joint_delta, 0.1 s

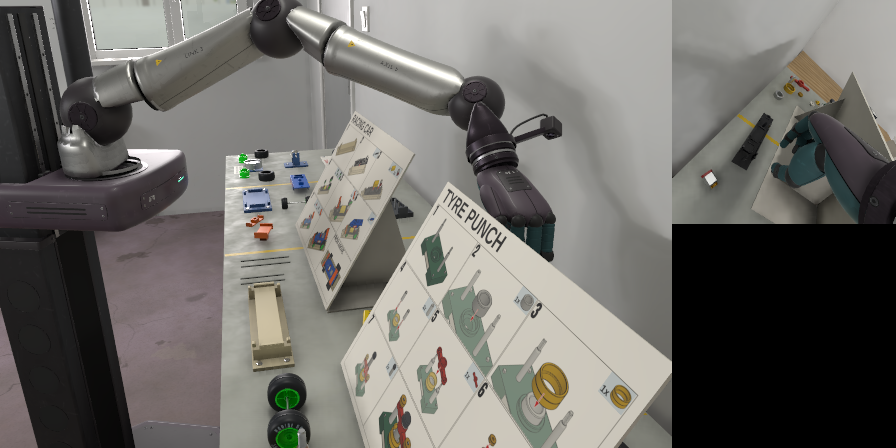R joints -7 68 -39 49 0 47 64, 760 -203 154, 4 -6 -100, 39 -92 7, 15, tips 15 26 125, 15 67 126, 6 43 75, -10 40 66, -22 39 59. Torso joints 713. Base. Camera 631 -906 482, -16 92 -35, 99 16 -3

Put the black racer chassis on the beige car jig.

R531572505443509485527499t500500500i499501500m500500500r500500500l500500500 B500500500
